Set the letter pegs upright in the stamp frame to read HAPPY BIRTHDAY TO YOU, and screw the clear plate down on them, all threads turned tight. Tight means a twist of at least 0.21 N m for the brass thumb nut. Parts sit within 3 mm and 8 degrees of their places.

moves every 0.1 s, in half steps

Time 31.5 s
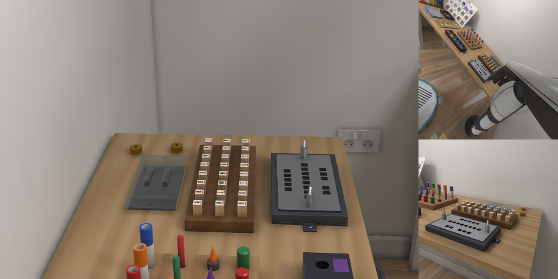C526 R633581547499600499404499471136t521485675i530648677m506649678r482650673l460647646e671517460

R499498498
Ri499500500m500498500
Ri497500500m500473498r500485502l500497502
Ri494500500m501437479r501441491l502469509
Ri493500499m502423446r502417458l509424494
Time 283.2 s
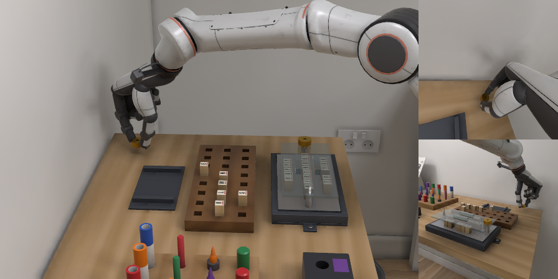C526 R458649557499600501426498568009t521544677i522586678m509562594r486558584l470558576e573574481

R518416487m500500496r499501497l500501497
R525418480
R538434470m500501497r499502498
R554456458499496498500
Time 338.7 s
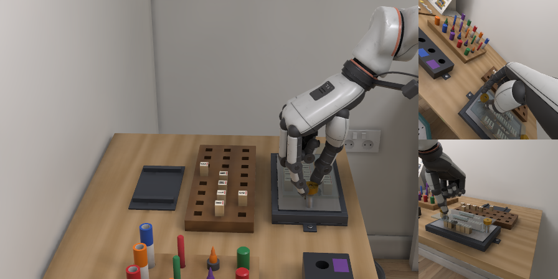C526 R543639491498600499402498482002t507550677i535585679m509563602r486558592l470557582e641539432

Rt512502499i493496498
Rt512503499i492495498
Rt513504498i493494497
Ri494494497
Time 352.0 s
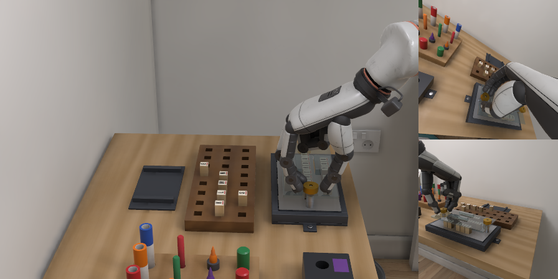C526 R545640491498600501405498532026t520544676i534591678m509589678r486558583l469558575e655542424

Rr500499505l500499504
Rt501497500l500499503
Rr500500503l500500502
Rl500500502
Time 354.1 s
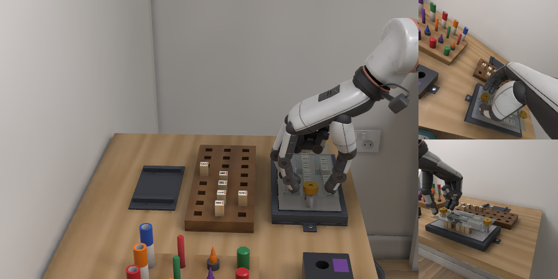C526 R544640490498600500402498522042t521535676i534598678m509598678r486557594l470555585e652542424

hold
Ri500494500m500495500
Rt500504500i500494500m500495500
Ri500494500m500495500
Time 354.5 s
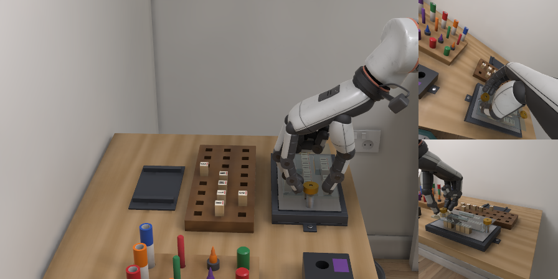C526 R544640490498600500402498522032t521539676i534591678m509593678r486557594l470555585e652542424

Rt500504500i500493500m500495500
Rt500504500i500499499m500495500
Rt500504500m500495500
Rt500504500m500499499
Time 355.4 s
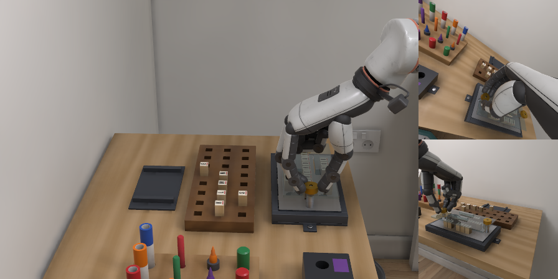C526 R544640490498600500403498524018t521547676i535586677m509586677r486557590l470556581e653542424

R500498500500518500500t503519494i497489497m500490496r500500496l501501496
R500498500500512500500t503520494i497488497m500489496r500501496
Rt504523492i497487496m499487495r500501496l500501497
Rt504521493i498488496m499488495r499501496l500501497
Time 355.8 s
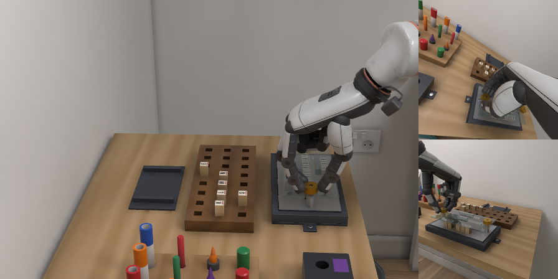C526 R544640490498600500405498532018t520547676i534586678m509586678r487557586l471557577e655542424

Rt505524492i497487495m499487494r499501496l500501497
Rt505526491i497485495m499486494r499501497l500501497
Rr500502498l500501498
Rt503514496i499493498m500493497r500501500l500500499
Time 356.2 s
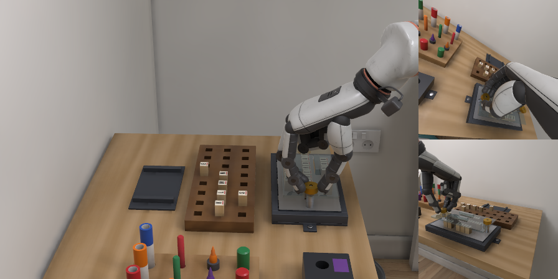C526 R544640490498600500405498532018t520547676i535586678m508586678r486559581l469559573e655542424

Rt500499500i501500500m501500500r500499501l500499501
Ri500501500m501501500
Rt500498500i499502500m500502500r500499501
Ri499502500m500502500l501500501
Rt500498500i500502500m500502500
Rt501492500i500509499m500510499r500499503l501498503
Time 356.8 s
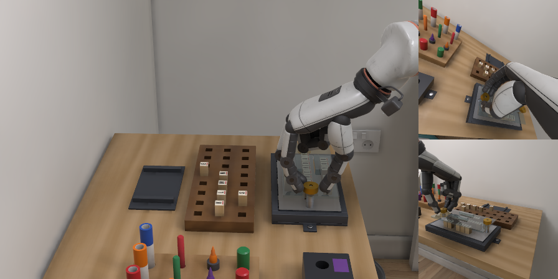C526 R544640490498600500405498532025t520544676i534590678m509589678r486557583l469558575e655542424

Rt501491501i499510500m500509500l501497504
Ri499507500m500507500r500501506l501498507
Rr500500506
Rt501499500r500500506l500501504
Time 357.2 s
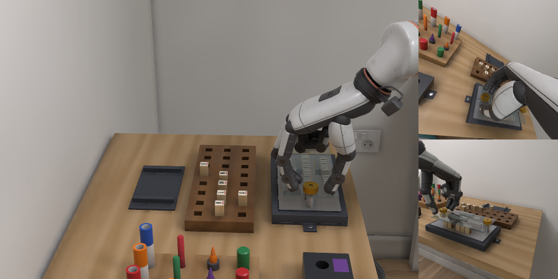C526 R544640490498600500405498532042t520535677i533599678m509598678r486557589l470555581e655542424

Rl500500502
R501500502502494499500r500500503l500500502
R499500503501482497500
R499498503499480498500
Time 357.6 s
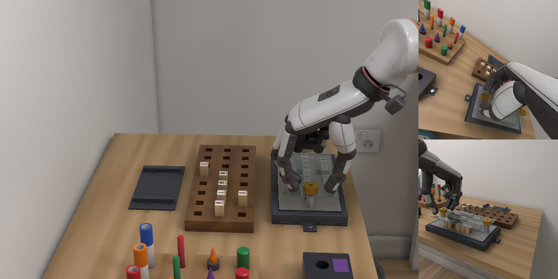C526 R544640491499600501403499524042t521535677i533598678m509598678r486557593l470555584e653542424

R499500503500490500500
hold
R500500500500500500500
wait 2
R501500497
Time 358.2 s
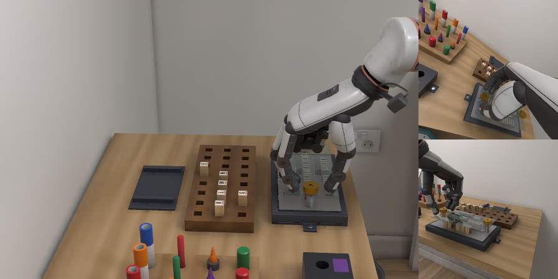C526 R544640491499600501402499522042t521535677i533598678m509598678r486557593l470555584e652541425

R500500496
hold
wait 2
Rt500505500i500495500m500495500
hold
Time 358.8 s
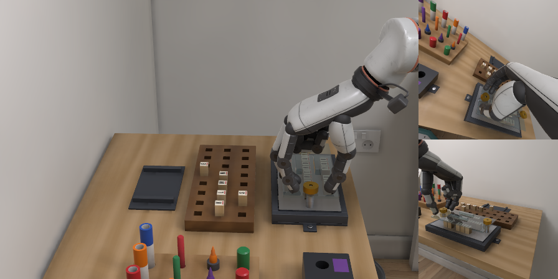C526 R544640491499600501402499522040t521536677i533597678m509597678r486557593l470555584e652542425

Ri500495500m500495500
Rt500504500i500495500m500495500
Rt500504500i500495500m500495500
Rt500504500i500495500m500495500
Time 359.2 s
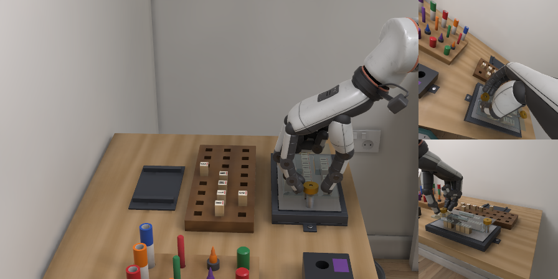C526 R544640491499600501402499522027t522542677i534590678m509590678r486557593l470555584e652542425

Rt500504500i500495500m500495500
Rt500504500i500500499m500495500
Rt500504500i500501500m500500499
Rt500509497i499493498m500495497r499501499l501500499
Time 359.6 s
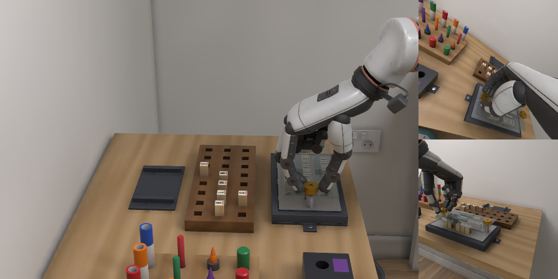C526 R544640491499600501402499522022t522545677i534590678m509587678r486557593l470555584e652542425

Rt501517494i498488497m500491496r500500496l501501496
Rr500500496
R500498500500506500500t502518494i498488496m499490496r500500496l501501496
R502498499500518500500i498489497r500500496l501501497
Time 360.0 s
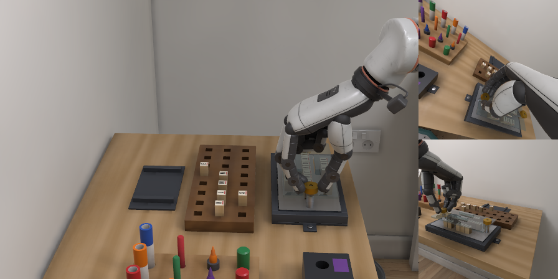C526 R544640491499600501403499524018t521547676i534588678m509586677r486557589l470556580e652542425

R502498499500520500500r500500496l501501497
R500498500500512500500t503520494i498488497r500501496l500501497
Rt505522493i498486496m500489496r500501496l500501497
Rt505525491i498485495m500488495r499501496l500501497
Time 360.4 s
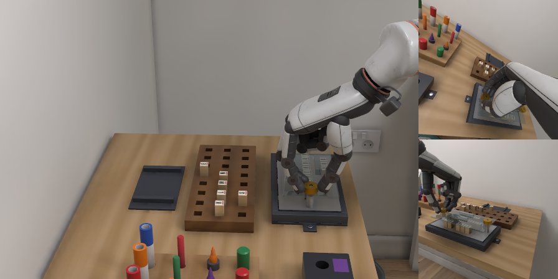C526 R544640490499600500406499533018t520547676i534587678m508586677r486558584l470558576e655542424

Rt506527491i497485495m500487495r499501496l500501497
hold
Rr500502498l500501498
hold
Rt504520493i498489496m499490495
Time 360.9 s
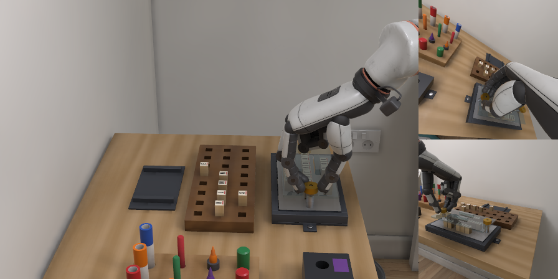C526 R544640490499600501405499533019t520546676i534587678m509586678r486559580l469559573e655542424

Rt501507498i499496499m500497499r500499500l500500501
Rt500499500i500501500m500501500r500499501
Rt500499500i500501500m500501500
Rt500499500i500502500m500502500
Rt500498500i500502500m500502500
Rt501494500i500505500m500506500r500499502l501499501
Rt501490500i499509500m500510500r500497504l501498505
Rr500499508l501497507
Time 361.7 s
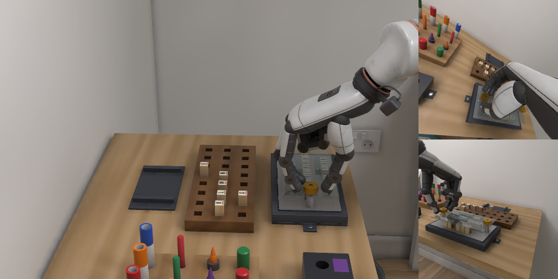C526 R544640491499600501406499533029t520541676i534592678m509591678r486558582l469559574e655542424

Ri500504500l501498506
Rr500500504l500500504
Rt501500501r500500503l500500502
R500500500500498500500r500500503l500500502
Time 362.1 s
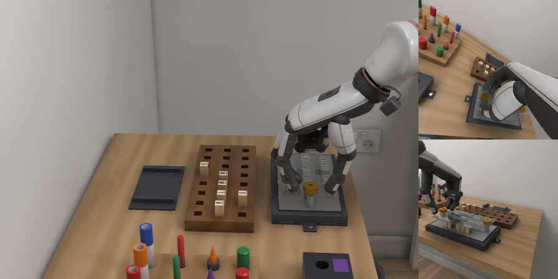C526 R544640491499600501406499533042t521535676i534598678m509598678r486557590l469557582e655542424

R500500500500488500500r500500503l501499503
R499500503501478502500r500500503
R499500503501484502500
R500500500500494500500
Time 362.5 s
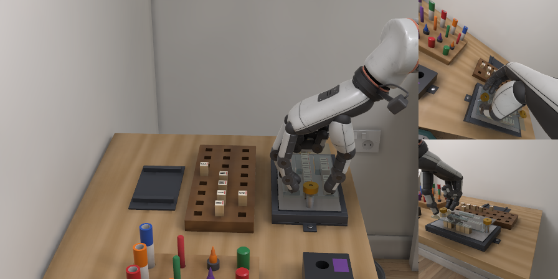C526 R544640491498600501403498523042t521535677i534598678m509598678r486557593l470556584e652542425

hold
hold
Rt500504500i499496500m500497500
Rt500506500i499493500m500495500
Rt500506500m500495500
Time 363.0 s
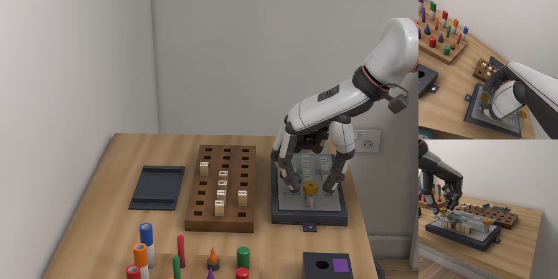C526 R544640491498600501402498522038t521537677i534596678m509597678r486557594l470556585e652542425

Rt500506500i500493500m500495500
Rt500505500i500494500m500495500
Rt500505500i500494500m500495500
Rt500505500i500499500m500495500
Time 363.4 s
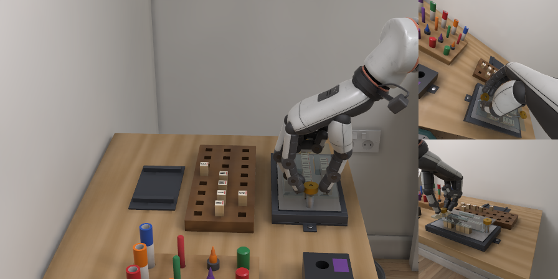C526 R544640491498600501402498522024t522544677i534589679m509590678r486557594l470556585e652542425

Rt500501500i500499499m500495500
Rt500500499m500495500
Rt500508498i499493499m500498499
Rt501520494i499488497m500493496r500501497l500500497
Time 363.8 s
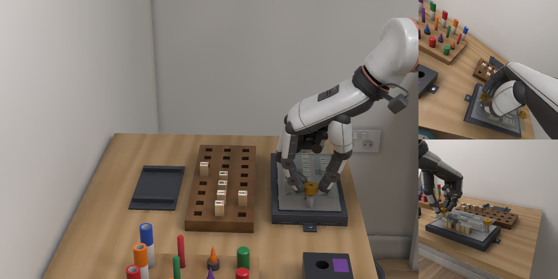C526 R544640491498600501402498522021t521545677i534588679m509586679r486557594l470556585e652542425

Rt502525493i498486496m500491495r500500496l501500496
R500498500500502500500r500500496
R500498500500512500500r499500496l501501496
R499498498500518500500t503523492i497486495m499491496r499500496
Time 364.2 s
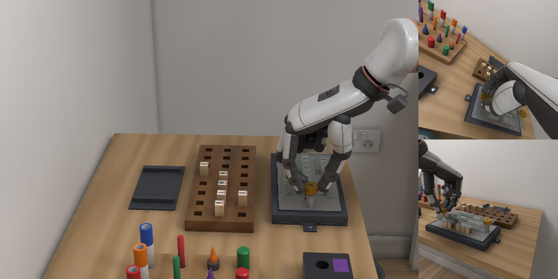C526 R544640491498600501403498525018t520547677i534587679m509585677r486557589l470556580e653542424

R500498500501514502500t504525491m499490495r500500496l501501497
R500498500t506527491i497485495m499489495r500501496l500501497
R500498500500500500500t507529490i497484495m500488495r500501496l500501497
Rt507530489i497483494m500487494r500501496l500501497
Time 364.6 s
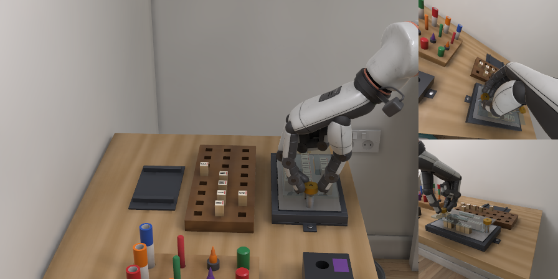C526 R544640491498600501405498531017t519548676i534587679m508585677r486557585l470557576e655542424

Rr500501497l500501497
hold
Rt505523493i497487496m499490496
Rt502508498i499496499m500497499l500500501
Rt500499500i500501500m500501500r500500501
R500498500t500499500i500501500m500501500
Rt500499500i500502500m500502500
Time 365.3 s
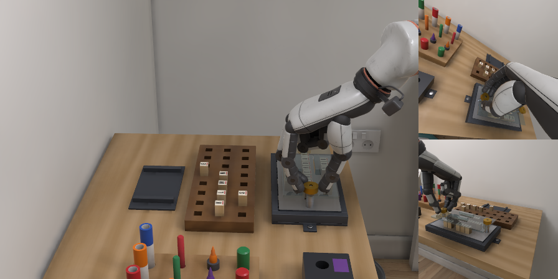C526 R544640491498600501405498531022t519545677i535589679m509587678r486558582l469559574e654542424

Rt500498500i500502500m500502500
Rt501495499i500505499m500506499r500499502l501499502
Rt502489499i499509499m500511499r500499503l500500504
Rt502491500m500509500r499501506l501498507
Rr499501506
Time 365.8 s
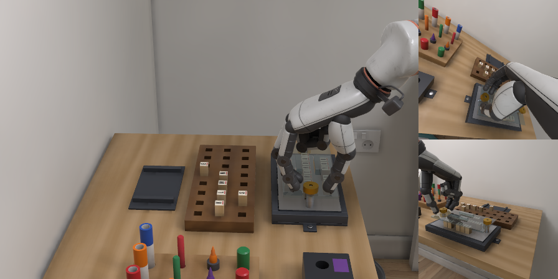C526 R544640491498600501405498531037t520538676i534596678m509596677r486557585l469558577e655542424

Ri500501500r500500505l500499502
R500500500500492500500r500500503l500500502
R500500500500482500500r500500503l500500502
R500500500500476500500r500500503l501499503
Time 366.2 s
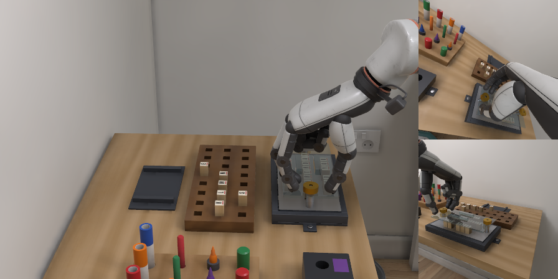C526 R544639491498600501403498525043t521534677i534599678m509598678r486558591l469556582e653542424

R501500502499474498500
R499500503499470498500r500499501
R499500503500468500500
R498500501500466500500
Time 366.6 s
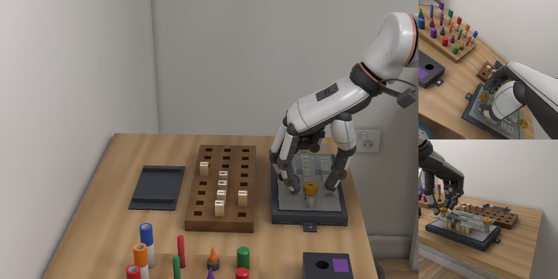C526 R544639491498600501400498503043t521534677i534599678m509598678r486557593l470555584e647540427

R499498503500464500500
R499500503497462499500
R498500501497462499500
R498500501499462498500
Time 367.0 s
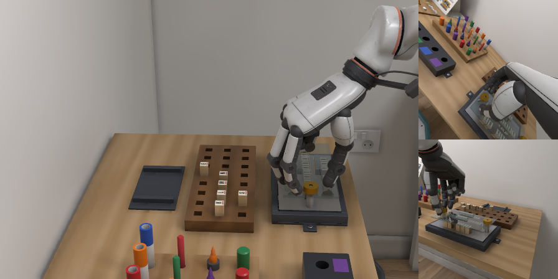C526 R544639491498600500403498474043t521534677i534599678m509598678r486557593l470555584e640538433

R500500500499464498500
R501502502499466498500
R501502502499466498500
R500502500499468498500
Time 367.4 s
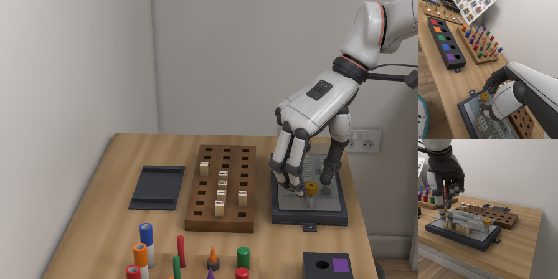C526 R544639491498600500414498449043t521534677i534599678m509598678r486557593l470555584e634538440

R500502500499472498500
R500500500499476498500
R500500500499480498500
hold
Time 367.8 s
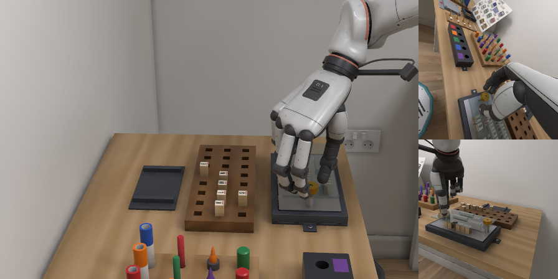C526 R544639491499600499425499434043t521534677i534599678m509598678r486557593l470555584e629538446

hold
R502500499500500500500
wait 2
R500498500t500503500i500498500m500498500
Rt500505500i500496500m500496500
Rt500505500i500496500m500496500
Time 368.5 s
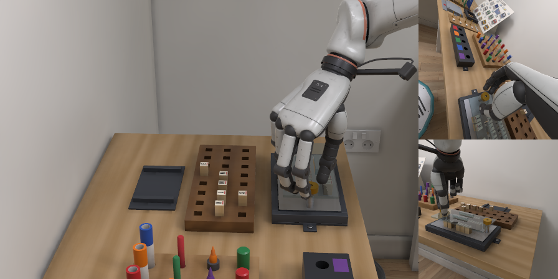C526 R544639491499600499426499433038t521537677i534597678m509596678r486557593l470555584e629538446

Rt500505500i500496500m500496500
Rt500504500i500496500m500496500
Rt500504500i500496500m500496500
Rt500504500i500495500m500496500
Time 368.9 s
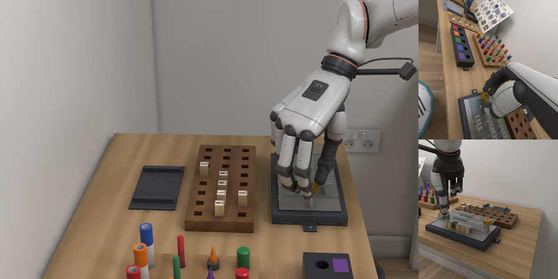C526 R544639491499600499426499433028t521542677i534592678m509591678r486557593l470555584e629538446

Rt500504500i500495500m500496500
Rt500504500i500501500m500496500
Rt500504500i499501500m500495500
Rt500504499i499496499m500498499
Rt501512496i499491498m500495497r500501497l500501497
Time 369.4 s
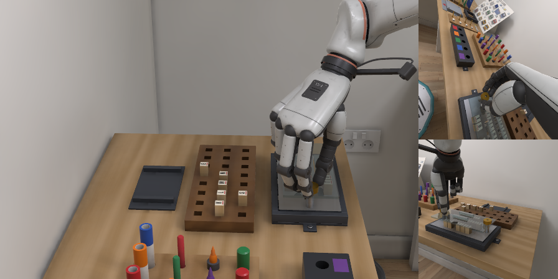C526 R544639491499600499426499433021t521547677i534591678m509587678r486557593l470555584e629538446

R500500500500502500500t502517494i499489497m499492496r500500496l501501496
R500500500500512500500t502519494i498488497m499491496r500500496
R501498497500522500500i498489497r500500496l501501496
R501498497500524500500i498488497r500500496
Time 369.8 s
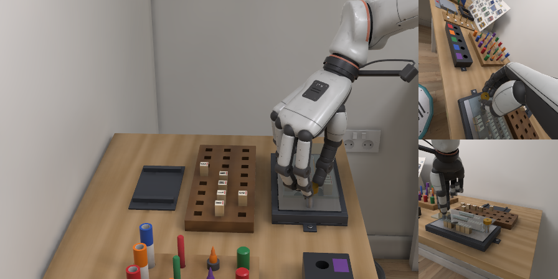C526 R544640491499600499420499439018t520548676i534588678m508586677r486557589l470557580e630538444

R499498498501524502500t503519494i498489497r500501496l500501497
R499498498501524502500i498490497r500501496l500501497
R502498499501522502500t505519494r500501496l500501497
R502498499500522500500m500491497r499501496l500501497
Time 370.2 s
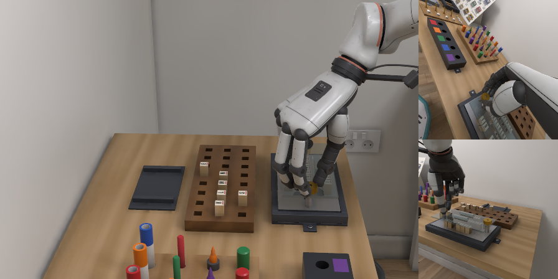C526 R544640491499600499411498454017t518548676i534587678m508587677r486558583l470558575e634538439

R500498500500524500500t507521493i498490497m500490496l500501497
R500498500501524502500t508524492i498488496m500488495r499502498
R502498499503522501500t509526491i497487496m500486495r500502498
R501498497502516499500t509527490m499486494
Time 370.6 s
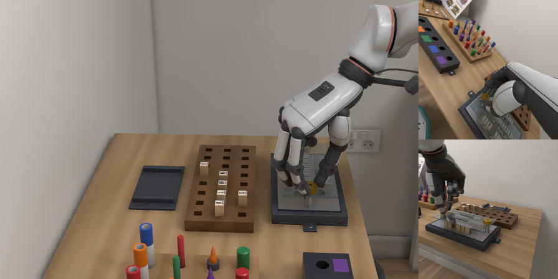C526 R544640491498600499405498468017t517549676i534587678m509587677r486559580l469559573e639538435

R499498498500512500500r500502499
R500498500501510502500t510527490
R500498500501508502500
R500498500500508500500
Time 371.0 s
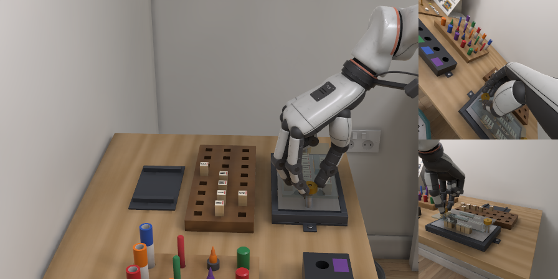C526 R544640491498600500403498476016t517549675i534587678m508587677r486561580l469559572e640538433

R500498500500508500500t511526490i497486495
R500498500500508500500
R499498498500508500500
R499498498500510500500t512526491
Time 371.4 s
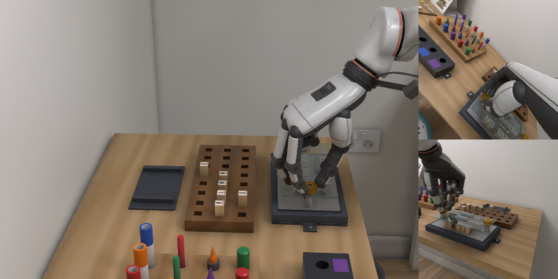C526 R544640491498600499402498482016t517549675i534586678m508586677r486561580l469559572e642539432

R500498500501510502500
R500498500501510502500
R500498500502508499500
R500498500502508499500t513527490
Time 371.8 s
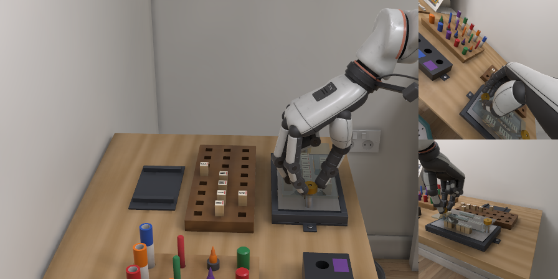C526 R544640491498600500401498487016t518549675i534587678m508586677r486561580l469559572e643539430

R500498500500510500500
R500498500500510500500
R500498500500508500500
R500498500501508502500
